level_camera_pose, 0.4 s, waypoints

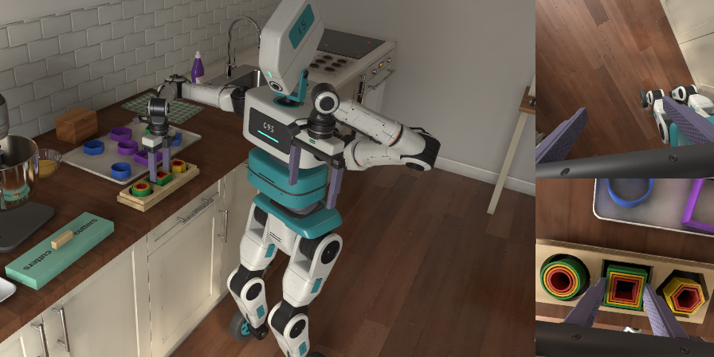R -311 965 1662, 0 100 0, 47 0 88, 62. L 172 707 1182, 0 100 0, -66 0 75, 128. Base. Camera 1017, 4 50 87, 100 -8 0
R422741666500600500547500588062 L543677546500600500434500575128 B500500500

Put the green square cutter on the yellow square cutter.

R422741666500600500547500588077
